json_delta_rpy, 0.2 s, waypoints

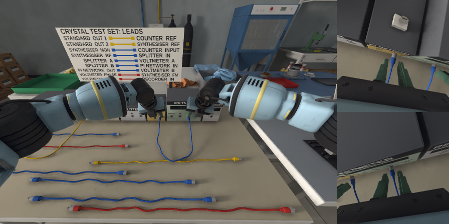R 697 -118 70, 43 19 -88, -2 -97 -22, 24. L 698 52 69, 42 -20 -88, -1 -98 22, 24. Base. Head 0 37. Camera 226 0 444, 80 0 -60, 0 -100 0

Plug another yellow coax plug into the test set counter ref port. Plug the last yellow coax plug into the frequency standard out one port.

{"right": {"position": {"x": -22.3, "y": -14.2, "z": 18.9}, "rotation": {"roll": -1.9, "pitch": -0.1, "yaw": -6.3}}, "left": {"position": {"x": -23.5, "y": 21.2, "z": 18.7}, "rotation": {"roll": 1.8, "pitch": 0.1, "yaw": 6.8}}, "base": {"forward": 0.2, "left": 0.0, "turn_left": 0.0}, "head": {"pan": 0.1, "tilt": 0.1}}
